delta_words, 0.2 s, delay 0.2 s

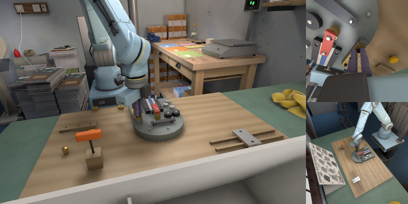R -58 273 494, 1 100 0, -51 1 -86, 8. Camera 349, -2 44 90, 100 4 0

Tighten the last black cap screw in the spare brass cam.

R right 1 down 1 near 3 cw 53 close 8
